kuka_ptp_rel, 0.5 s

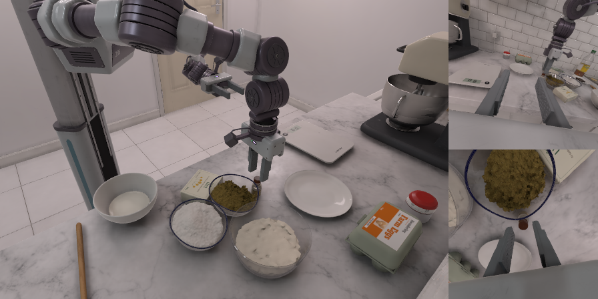R joints 103 34 -125 71 -66 18 87, 590 -329 71, 0 0 -100, -66 75 0, 35. L joints 56 40 -112 122 48 -21 -139, 502 -15 154, 69 -72 0, -72 -69 0, 50. Torso joints 798. Camera 564 -879 542, -9 81 -58, 99 12 1

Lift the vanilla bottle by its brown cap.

R: PTP_REL {A1 -2.55, A2 -0.38, A3 0.21, A4 -1.23, A5 1.61, A6 -1.06, A7 -0.16}
L: PTP_REL {A1 -0.02, A2 0.02, A3 0.00, A4 0.04, A5 0.02, A6 0.01, A7 -0.05}
